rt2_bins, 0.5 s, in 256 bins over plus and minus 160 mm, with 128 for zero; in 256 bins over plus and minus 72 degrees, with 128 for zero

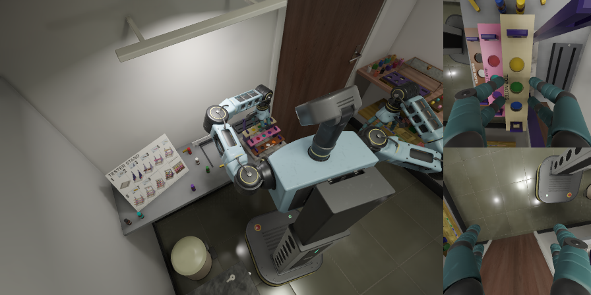R 193 -453 215, 0 1 -100, 2 100 1, 112, tips 19 -66 131, 19 66 131, -19 66 131, -19 -66 131. L 477 4 129, 0 1 -100, 97 23 0, 37, tips 19 26 131, 19 -27 131, -19 -27 131, -19 26 131. Base. Camera -263 374 1061, 58 -11 -81, -29 -95 -8

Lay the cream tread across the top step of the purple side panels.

0 128 128 128 128 128 128 0 128 128 128 128 128 128 128 128 128 128 128 128 128 128 129 128 128 128 158 128 135 129 128 117 130 128 118 130 128 137 130 128 128 128
